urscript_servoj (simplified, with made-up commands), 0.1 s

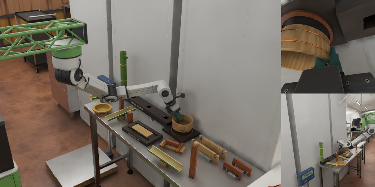R joints -26 49 60 72 -39 -71 162, 962 -157 79, 42 -22 -88, 26 96 -11, 12. Torso joints 506. Camera -197 -1295 1048, 54 72 -45, 80 -60 1
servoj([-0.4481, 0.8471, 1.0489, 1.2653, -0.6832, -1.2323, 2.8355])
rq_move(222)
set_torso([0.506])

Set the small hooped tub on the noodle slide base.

servoj([-0.4501, 0.8375, 1.0513, 1.2560, -0.6815, -1.2168, 2.8429])
rq_move(255)
